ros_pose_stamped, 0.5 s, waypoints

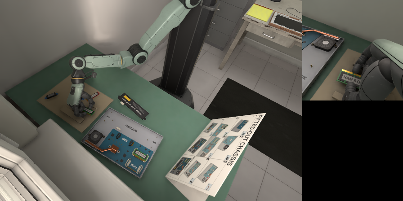R 730 -196 13, -1 43 -90, 100 5 2, 13, tips 22 33 129, 23 77 131, 8 53 83, -13 49 74. Base. Camera 991 291 836, -52 -24 -82, -51 86 7
pose: {position: {x: 0.7304, y: -0.1958, z: 0.0127}, orientation: {x: -0.671, y: -0.708, z: -0.156, w: 0.153}}
gripper: {position: 0.0126}
thumb: {thumb_x: 0.0224, thumb_y: 0.0330, thumb_z: 0.1294}
index: {index_x: 0.0233, index_y: 0.0770, index_z: 0.1308}
middle: {middle_x: 0.0081, middle_y: 0.0525, middle_z: 0.0835}
ring: {ring_x: -0.0135, ring_y: 0.0485, ring_z: 0.0742}
base: {forward: 0.0000, left: 0.0000, turn_left: 0.000}

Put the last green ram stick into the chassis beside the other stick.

pose: {position: {x: 0.7302, y: -0.1960, z: 0.0349}, orientation: {x: -0.671, y: -0.709, z: -0.156, w: 0.153}}
gripper: {position: 0.0000}
thumb: {thumb_x: 0.0226, thumb_y: 0.0374, thumb_z: 0.1272}
index: {index_x: 0.0242, index_y: 0.0705, index_z: 0.1285}
middle: {middle_x: 0.0081, middle_y: 0.0525, middle_z: 0.0780}
ring: {ring_x: -0.0135, ring_y: 0.0498, ring_z: 0.0689}
base: {forward: 0.0001, left: 0.0000, turn_left: 0.001}
